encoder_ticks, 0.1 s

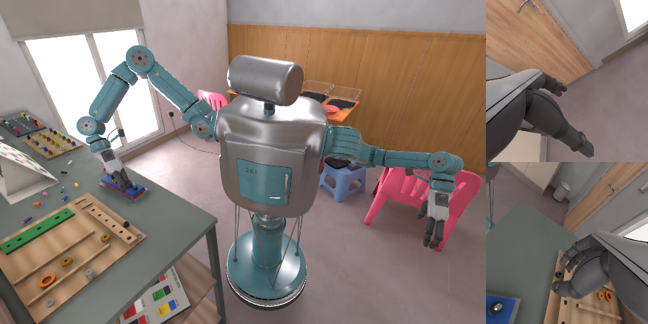R joints 14 137 -47 108 7 54 66, 342 -469 134, 0 1 -100, 53 85 1, 31, tips 15 24 124, 24 70 125, 6 70 125. L joints -42 19 88 124 90 -88 -37, 145 540 49, 0 0 -100, -100 0 0, 96, tips 15 12 123, 21 -106 124, 4 -106 125. Torso joints 216. Base. Camera 832 165 676, -78 -28 -56, -33 94 -1
2205,3610,1514,3276,2129,2657,2794,31,15,24,124,24,70,125,6,70,125,1568,2259,3053,3460,3070,1051,1623,96,15,12,123,21,-106,124,4,-106,125,216,0,0,2048

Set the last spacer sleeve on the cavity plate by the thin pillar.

2113,3575,1640,3221,2093,2693,2788,31,15,23,124,24,70,126,6,70,125,1568,2259,3052,3460,3070,1052,1622,96,15,12,123,21,-106,124,4,-106,125,216,0,0,2048
